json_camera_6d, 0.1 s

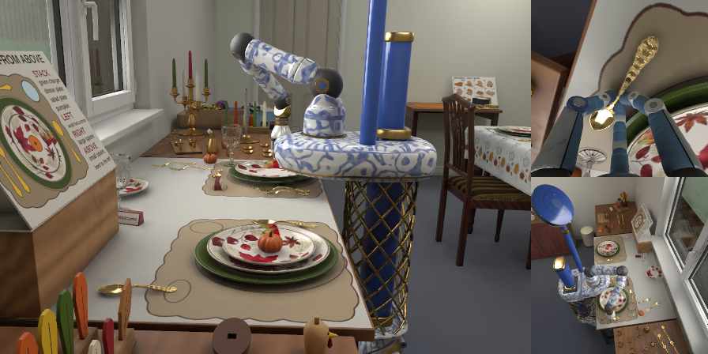R 64 -73 2013, -2 97 25, -3 25 -97, 3, tips 0 -14 147, 6 4 146, -5 4 147. Base. Camera 457, 2 -97 -25
{"arm": {"position": [0.064, -0.073, 2.013], "rotation": [0.999, 0.029, -0.020, -0.027, 0.250, -0.968], "gripper": 0.003, "thumb": [0.000, -0.014, 0.147], "index": [0.006, 0.004, 0.146], "middle": [-0.005, 0.004, 0.147]}, "base": [0.000, 0.000, 0.000]}

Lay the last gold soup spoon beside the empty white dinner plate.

{"arm": {"position": [0.064, -0.073, 2.011], "rotation": [1.000, 0.020, -0.014, -0.018, 0.255, -0.967], "gripper": 0.001, "thumb": [0.000, -0.014, 0.147], "index": [0.006, 0.004, 0.146], "middle": [-0.005, 0.004, 0.147]}, "base": [0.000, 0.000, 0.000]}
